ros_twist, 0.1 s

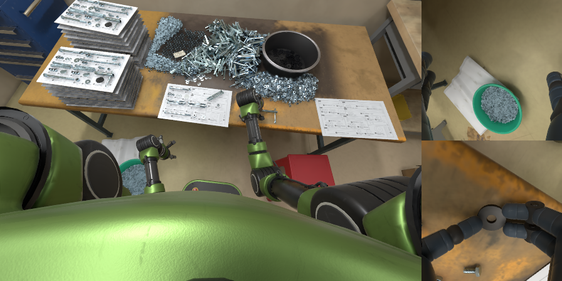R 549 -160 751, 0 0 -100, -57 82 0, 20, tips 0 -18 129, 12 19 131, -12 19 131. L 358 300 640, 48 14 -87, -62 -65 -45, 126, tips 0 75 145, 12 -74 147, -12 -74 147. Camera 88 7 1533, 36 4 -93, 11 -99 0

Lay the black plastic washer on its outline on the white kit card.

right_twist: {linear: {x: -0.002, y: 0.003, z: 0.020}, angular: {x: 0.00, y: 0.00, z: 0.00}}
right_gripper: {position: 0.005}
right_thumb: {thumb_x: 0.000, thumb_y: 0.000, thumb_z: 0.000}
right_index: {index_x: 0.000, index_y: 0.000, index_z: 0.000}
right_middle: {middle_x: 0.000, middle_y: 0.000, middle_z: 0.000}
left_twist: {linear: {x: 0.000, y: 0.000, z: 0.000}, angular: {x: 0.00, y: 0.00, z: 0.00}}
left_gripper: {position: 0.126}
left_thumb: {thumb_x: 0.000, thumb_y: 0.000, thumb_z: 0.000}
left_index: {index_x: 0.000, index_y: 0.000, index_z: 0.000}
left_middle: {middle_x: 0.000, middle_y: 0.000, middle_z: 0.000}
